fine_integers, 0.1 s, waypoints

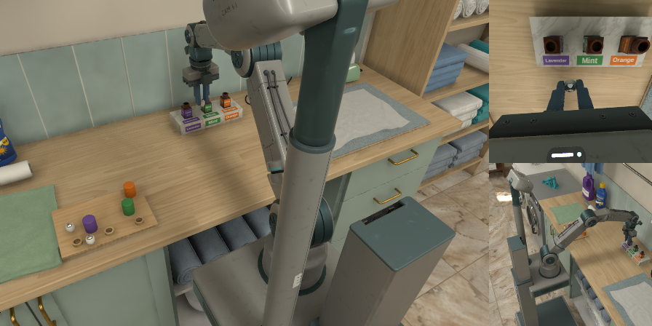R 680 -63 127, 0 0 -100, 9 -100 0, 19. Base. Camera -323 397 778, 64 -41 -64, -51 -86 4
68000,-6321,12686,-31378,-1377,34,1922,0,0,0

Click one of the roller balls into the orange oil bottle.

71554,-13818,13468,-31250,-1317,-115,0,0,1,-3
